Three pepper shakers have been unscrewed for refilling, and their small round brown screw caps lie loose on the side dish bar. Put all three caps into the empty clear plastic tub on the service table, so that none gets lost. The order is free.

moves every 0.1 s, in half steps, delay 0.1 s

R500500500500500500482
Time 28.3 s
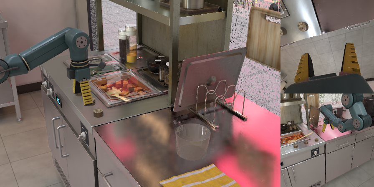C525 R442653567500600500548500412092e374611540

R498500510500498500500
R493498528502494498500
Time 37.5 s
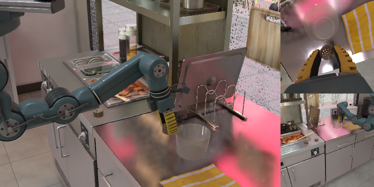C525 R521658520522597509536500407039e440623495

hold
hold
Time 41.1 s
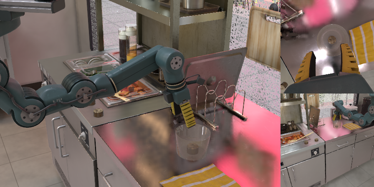C525 R530654535523597512544500410075e449616504

R413496567500478500500
R411504569500478500500
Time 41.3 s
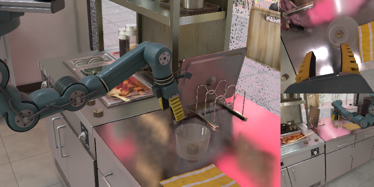C525 R523653540523597513549500413075e445618504

R411506569502478500500
R413506567502478500500
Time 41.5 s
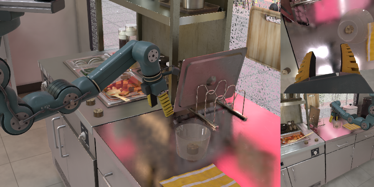C525 R513654548522596515556500417075e439621505

R413506567500478500500
R413506569502476500500
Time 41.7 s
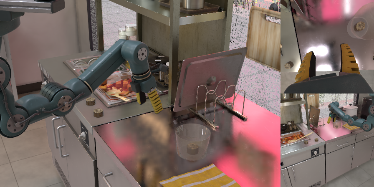C525 R504654555521596517563500422075e434624507

R413506567502476500500
R413504567502478500500
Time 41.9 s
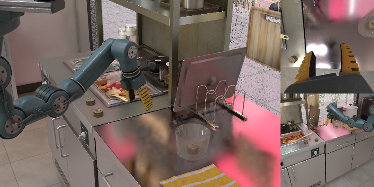C525 R494655563520596520570500428075e429626508

R413506567502478500500
R413506567502478500500
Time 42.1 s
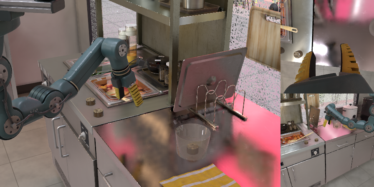C525 R484655570519596522576500434075e424627509

R415506567502480500500
R415512567502480500500
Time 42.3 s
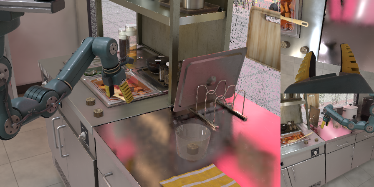C525 R475656577517596524581500441075e420628511

R417518567502480500500
R421530565502476500500
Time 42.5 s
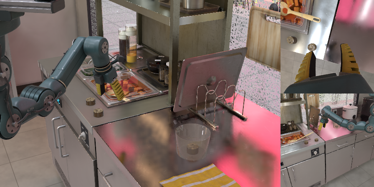C525 R465657585516595525585500447075e416628513

R430540561502474500500
R450550548502482500500
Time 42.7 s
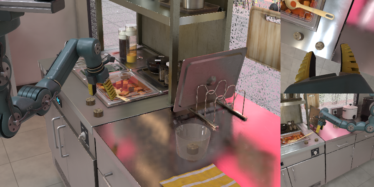C525 R455663594513595527591500458075e412629516

R473552533
R489540516
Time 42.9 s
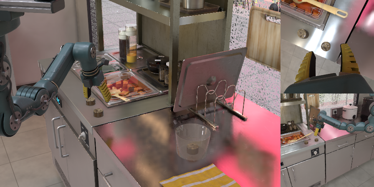C525 R452668598512595528592500460075e411630517

R498524506
hold
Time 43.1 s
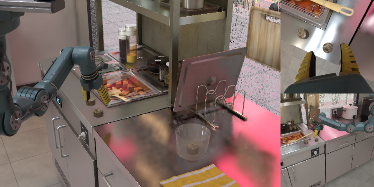C525 R451671598512595528592500460075e410631517

R502502500
hold
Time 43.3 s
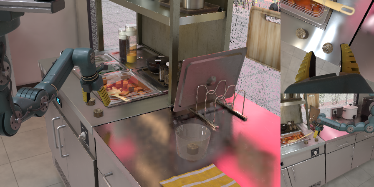C525 R451671598512595528592500460075e410631517

hold
R500514502500498500490
R500530504
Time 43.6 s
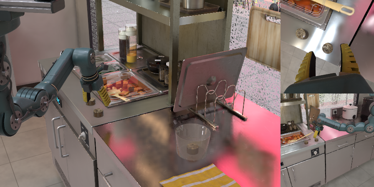C525 R451672598512595528592501460075e410631517

R502544506
R502548506
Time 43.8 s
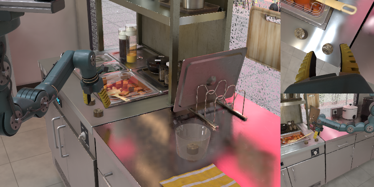C525 R451675599511595528592501461067e410632517

R502542506
R502530504
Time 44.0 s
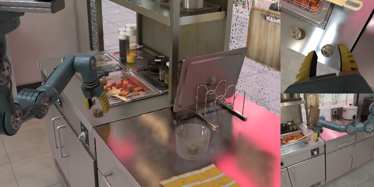C525 R452680600511595528592501461065e410633517

R502516502
hold
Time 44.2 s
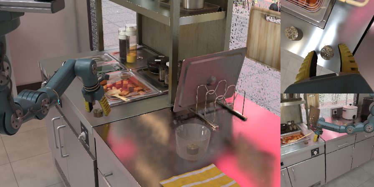C525 R452684600511595528592501461065e411634517

R500500500
R500500500500500500462
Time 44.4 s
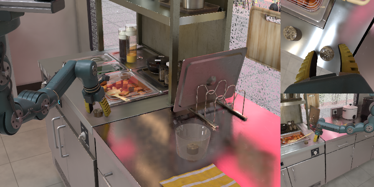C525 R452684600511595528592501461065e411634517

hold
hold
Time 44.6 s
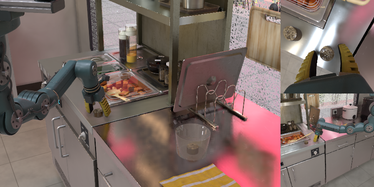C525 R452684600511595528592501461062e411634517

hold
hold
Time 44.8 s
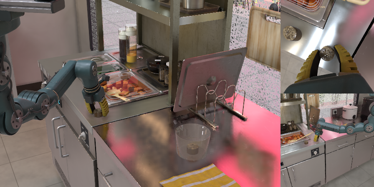C525 R452684600511595528592501461042e411634517

hold
hold
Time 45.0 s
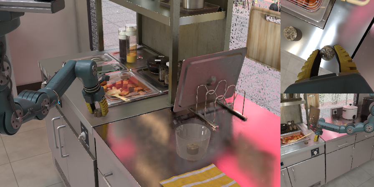C525 R452684600511595528592501461040e411634517

hold
R500484500
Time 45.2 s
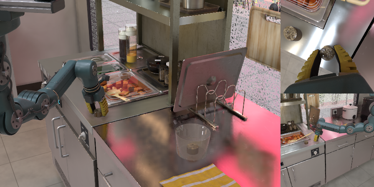C525 R452684600512595529592500461040e411634517

R500462500500502500500
R504436498500508498500
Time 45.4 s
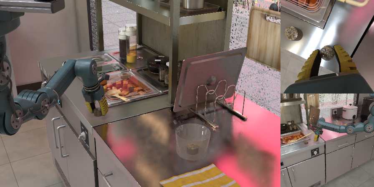C525 R452682600512595529592501461040e411634517

R510418492500516500500
R525412481500522500500
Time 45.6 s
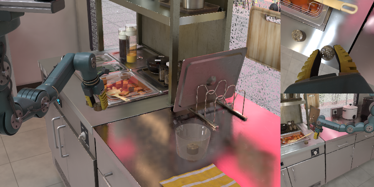C525 R452674600513595528590500457040e410632518

R543416470498524500500
R558430456498524500500
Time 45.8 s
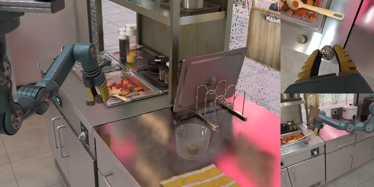C525 R456664597516595527586500449040e411630518

R568446447500522500500
R574466439498520500500
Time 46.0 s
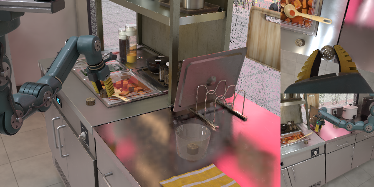C525 R463657592518595526581500442040e414627518

R581478435498518500500
R583486437500518500500
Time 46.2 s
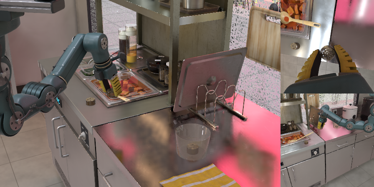C525 R471654585519595524577500436040e417626516

R581494435500516500500
R581498435498516500500
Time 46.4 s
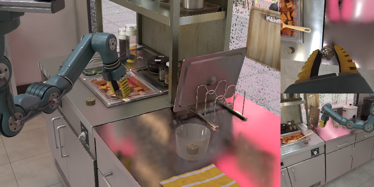C525 R482653576521595522572501430040e422626513

R581500435498518498500
R581500435500518498500
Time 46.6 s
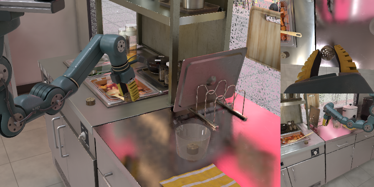C525 R489652570522595521568500427040e424626512

R581502435500516500500
R583500437500516500500
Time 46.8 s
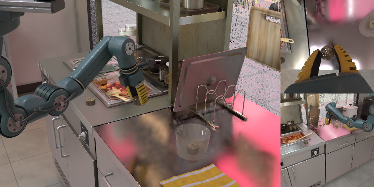C525 R498653563523595520563501422040e428626510

R583498437500518498500
R581500435500518498500
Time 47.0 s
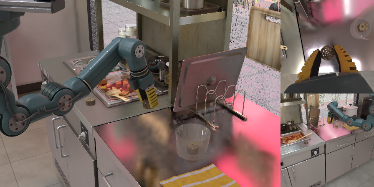C525 R508652556524595518558501419040e433624508

R581500433498516498500
R581500435498516500500
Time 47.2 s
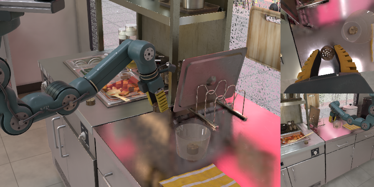C525 R516653549526595516552501415040e438623507

R581502435500516500500
R581506437500516498500
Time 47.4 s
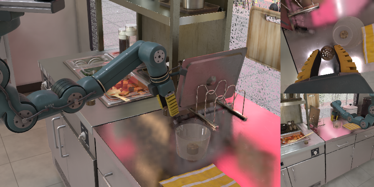C525 R526653541526595514547500412040e443620505

R574514439500514498500
R560524452500514498500
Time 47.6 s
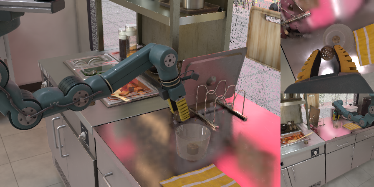C525 R534654534527595513542500409040e449618504

R541530468500512498500
R521526485
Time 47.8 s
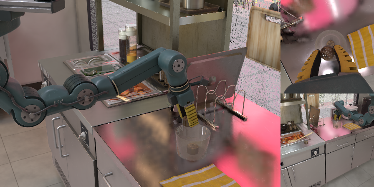C525 R540657529528595512537500407040e453616502

R506518494
R500510500
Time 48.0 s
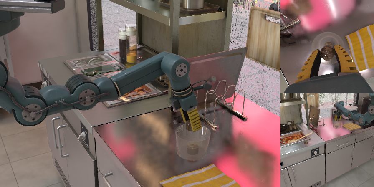C525 R542659528529595511536500407040e454616501

hold
hold
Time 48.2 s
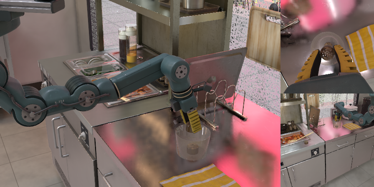C525 R542660528529595511536500407040e454616501

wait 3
R500500502
hold
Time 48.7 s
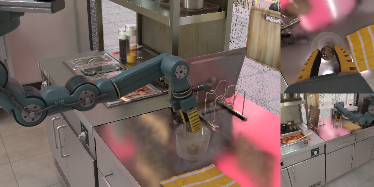C525 R542660528529595511536500407040e454616501

hold
hold
R502512502
